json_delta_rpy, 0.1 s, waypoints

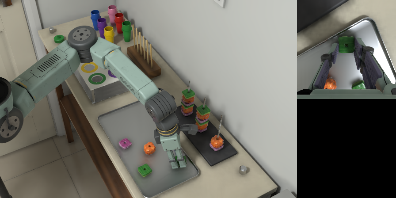R 734 -152 28, 23 -7 -97, -31 -95 0, 35. Base. Camera 421 -857 1049, 21 68 -70, 95 -30 -1

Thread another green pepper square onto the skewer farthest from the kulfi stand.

{"arm": {"position": {"x": -0.1, "y": 0.0, "z": 0.1}, "rotation": {"roll": -0.2, "pitch": 0.0, "yaw": 0.5}, "grip": 0.26}, "base": {"forward": -0.3, "left": 0.4, "turn_left": 0.0}}
